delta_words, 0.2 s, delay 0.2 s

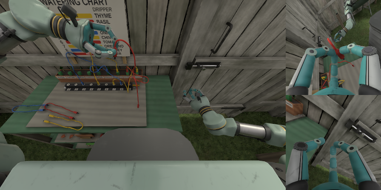R 301 471 381, -10 23 97, 99 0 10, 17, tips 0 -34 146, 8 4 147, -7 3 146. L -88 168 333, 94 35 -3, -4 4 -100, 8, tips 0 25 131, 5 1 132, -5 1 132. Base. Head 0 53. Camera 632, 0 80 60, 100 0 0

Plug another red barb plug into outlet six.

R right 0 close 1t500500500i499500499m501500500 L up 25 tipaway 0 open 9t500492496i481507483m519507484 B500500500 E500500
